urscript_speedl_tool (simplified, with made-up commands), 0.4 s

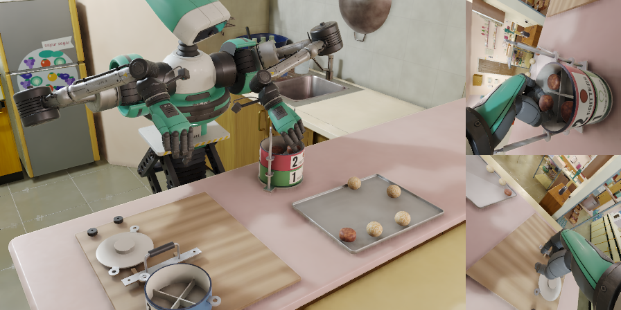R -130 499 983, 0 100 1, 67 1 -74, 13, tips 15 27 124, 15 66 125, 6 43 74, -10 40 66, -22 39 60. L 177 598 1232, 43 89 12, -26 0 97, 21, tips 15 -22 124, 15 -73 125, 7 -44 71, -9 -41 63, -21 -40 57. Base. Camera 701, 0 45 89, 100 1 0

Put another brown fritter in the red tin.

right: speedl(in_tool([0.000, 0.000, 0.000, 0.00, 0.00, 0.00]), a=5)
right: rq_move(223)
right: set_thumb([0.000, 0.000, 0.000])
right: set_index([0.000, 0.000, 0.000])
right: set_middle([0.000, 0.000, 0.000])
right: set_ring([0.000, 0.000, 0.000])
right: set_little([0.000, 0.000, 0.000])
left: speedl(in_tool([0.015, 0.001, 0.030, 0.02, 0.01, 0.01]), a=5)
left: rq_move(208)
left: set_thumb([0.000, 0.000, 0.000])
left: set_index([0.000, 0.000, 0.000])
left: set_middle([0.000, 0.000, 0.000])
left: set_ring([0.000, 0.000, 0.000])
left: set_little([0.000, 0.000, 0.000])
set_base([0.000, 0.000, 0.000])
